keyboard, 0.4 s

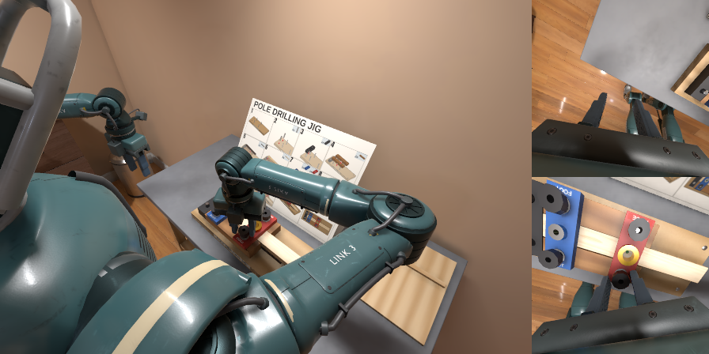R -69 524 397, 0 100 1, 98 0 -22, 35. L -390 475 587, -1 100 0, 88 0 -47, 47. Base. Camera 618, -2 66 75, 100 2 0

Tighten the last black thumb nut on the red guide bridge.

R> q46
